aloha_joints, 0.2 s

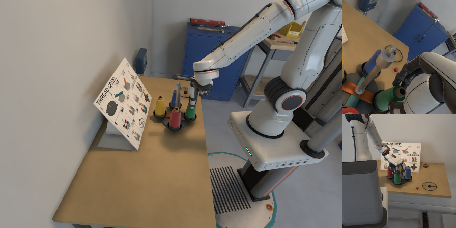R joints 11 -2 139 -63 69 108, 357 -196 135, -2 0 -100, -34 -94 0, 35, tips 21 38 177, 33 94 178, 8 94 178, -14 60 80, -31 59 72. Torso joints 508. Base. Camera 634 458 666, -18 -72 -66, -98 18 8
[0.195, -0.031, 2.434, -1.101, 1.207, 1.890, 0.26, 0.021, 0.038, 0.177, 0.033, 0.094, 0.178, 0.008, 0.094, 0.178, -0.014, 0.060, 0.080, -0.031, 0.059, 0.072, 0.508, 0.000, 0.000, 0.000]

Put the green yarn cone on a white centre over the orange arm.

[0.195, -0.030, 2.434, -1.102, 1.205, 1.892, 0.29, 0.021, 0.036, 0.177, 0.033, 0.097, 0.178, 0.008, 0.097, 0.178, -0.014, 0.061, 0.079, -0.030, 0.059, 0.073, 0.508, 0.000, 0.000, 0.000]
